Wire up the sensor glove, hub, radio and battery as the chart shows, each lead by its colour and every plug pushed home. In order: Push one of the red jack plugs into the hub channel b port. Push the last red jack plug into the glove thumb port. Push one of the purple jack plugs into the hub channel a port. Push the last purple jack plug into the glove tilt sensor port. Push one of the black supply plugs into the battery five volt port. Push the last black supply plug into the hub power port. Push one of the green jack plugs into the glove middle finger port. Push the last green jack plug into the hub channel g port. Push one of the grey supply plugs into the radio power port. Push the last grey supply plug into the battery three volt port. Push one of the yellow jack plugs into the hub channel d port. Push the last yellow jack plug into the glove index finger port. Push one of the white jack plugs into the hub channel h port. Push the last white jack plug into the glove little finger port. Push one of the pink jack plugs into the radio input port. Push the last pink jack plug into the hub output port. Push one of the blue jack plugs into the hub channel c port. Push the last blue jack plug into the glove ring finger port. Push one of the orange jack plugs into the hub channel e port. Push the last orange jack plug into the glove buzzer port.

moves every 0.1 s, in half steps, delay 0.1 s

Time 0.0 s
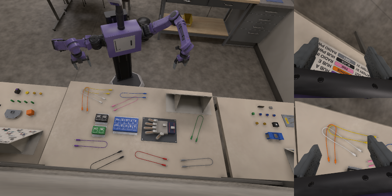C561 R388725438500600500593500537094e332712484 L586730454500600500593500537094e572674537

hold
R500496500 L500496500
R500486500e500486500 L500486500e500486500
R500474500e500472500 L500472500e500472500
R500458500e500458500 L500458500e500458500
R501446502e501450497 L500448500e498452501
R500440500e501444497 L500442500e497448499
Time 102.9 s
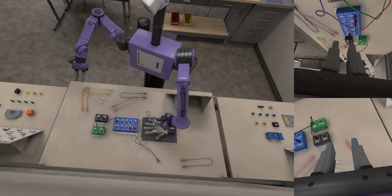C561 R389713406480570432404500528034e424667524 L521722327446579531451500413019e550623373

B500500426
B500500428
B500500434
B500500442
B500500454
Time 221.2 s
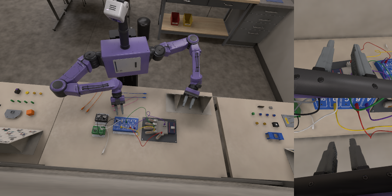C561 R468738345513572432598500519036e379690366 L582710348464524410407500537036e603686481

hold
hold
hold
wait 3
R497500499500502500500
R493502494501508497500
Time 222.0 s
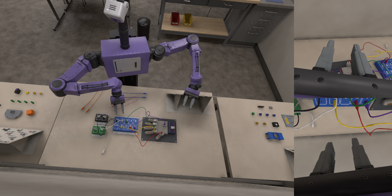C561 R468737345513572432598500518036e379689366 L582710348464524410407500537036e603686481

R488504488504516494500
R481508482506524489500
R471510476507532486500e488500508 L500500500
R463512471510542482500e486498508
R456512465511552480500e486492508
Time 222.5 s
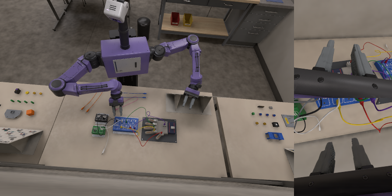C561 R463739340505575434600491498036e377690367 L582711348464524410407500537036e603687481

R450514461509562476500e490498507
R439518457507572473500e489498509
R430518457508582470500e485496511
R421520457508590468500e482496513
R413518458504598465500e482500515
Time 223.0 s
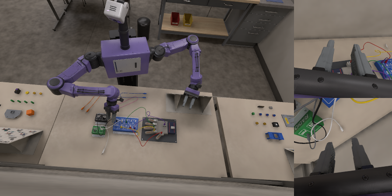C561 R449742331485580442577473443036e373689370 L582711348464524410407500537036e603687481

R408520461500606465500e479498516
R401522466496614467500e479498516
R394520469492620468500e477502517
R390518475488628468500e474500520
R386518481485634472500e476500520
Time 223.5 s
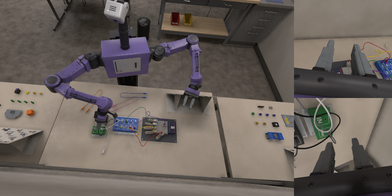C561 R426747323464586464493459409036e368689374 L582710348464524410407500537036e603686481

R383518489482638475500e477502521
R382516496479644479500e474500525
R383516504477648484500e476500524
R386512510475652489500e475498527
R389512517476652495500e475504527
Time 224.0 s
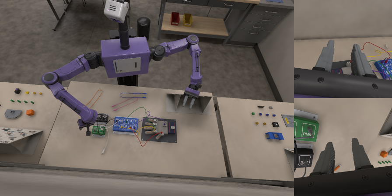C561 R396751322457590502410457491036e362689379 L582710348464524410407500537036e603687481

R392510523477654502500e476502529
R397508529479656507500e476504529
R402506531482656515500e479500527
R408504535485654520500
R414502537488650523500
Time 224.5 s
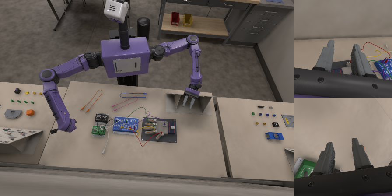C561 R375753328471590532458458581036e356690386 L582710348464524410407500537036e603687481

R419502539494646527500
R426500540499642527500e483504530
R431498538504638529500e484500527
R436496538509634529500e484504527
R440498538513628529500e487504525
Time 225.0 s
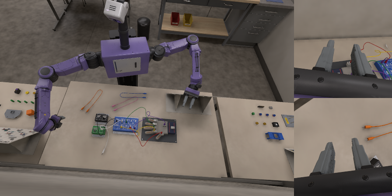C561 R358753337500587549563462567036e352692393 L582710348464524410407500537036e603687481

R446498535517620528500
R451496533519612527500
R455494531522604525500
R459494530523598522500
R463494525523590518500
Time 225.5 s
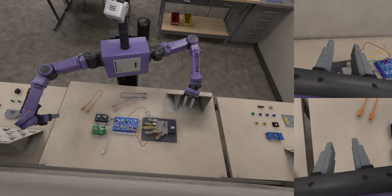C561 R346752345531582549595478478036e349693399 L582710348464524410407500537036e603687481

R465496525523580516500
R470496522524570513500
R474496520523562512500
R479496516519552509500
R482496513516542506500
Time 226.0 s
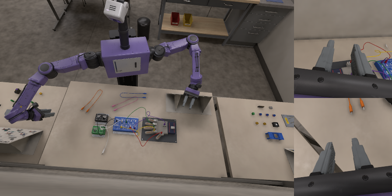C561 R340751350546578543574493433036e347694402 L582710348464524410407500537036e603687481

R485498511511532506500
R490498507508524503500
R494498505505516502500
hold
hold
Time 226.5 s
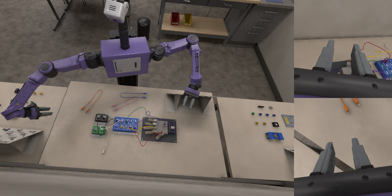C561 R337750351551577539560500420036e346695404 L582710348464524410407500537036e603687481

hold
R502548499
R502598499
R499634498
R498630496501500502500
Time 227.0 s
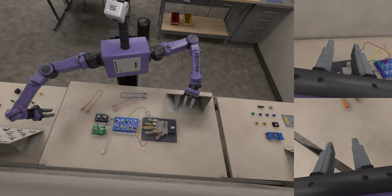C561 R338764351551576539561500421036e349697399 L582710348464524410407500537036e603687481

R497590499
R500542500
hold
R500500500
hold
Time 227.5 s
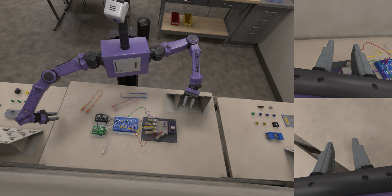C561 R338775351551576540561501421036e351700394 L582710348464524410407500537036e603687481

hold
hold
hold
R504496498485498491500
R505492498470494483500
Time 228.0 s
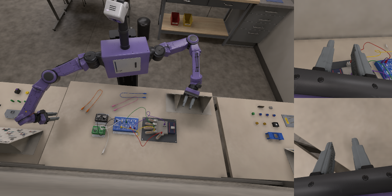C561 R338776351552577538561498421036e351700395 L582710348464524410407500537036e603687481

R507486497452488476500
R507480497441482476500
R508474499434478480500
R510468498430476486500
R511466500428474491500
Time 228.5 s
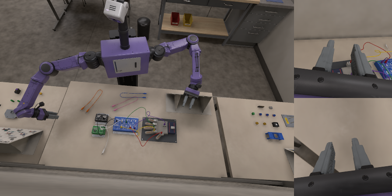C561 R340770350562578507569451446036e344697412 L582710348464524410407500537036e603687481

R510466498429476497500
R508466499432478504500
R506466499434480510500
R505466502439480516500
R505466502445480523500
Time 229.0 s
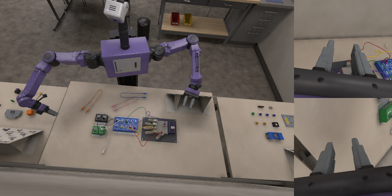C561 R341763350559578479577438486036e342698435 L582710348464524410407500537036e603687481

R505468502451480529500
R503468503456480533500
R504470505461480540500
R504474509465478544500
R508480512471474548500
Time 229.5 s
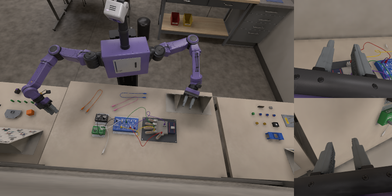C561 R342756351541582459591463518036e346700452 L582710348464524410407500537036e603687481

R509488516477472550500
R513496518482468552500
R514500520487464554500
R513506523492460556500
R512512521496456559500
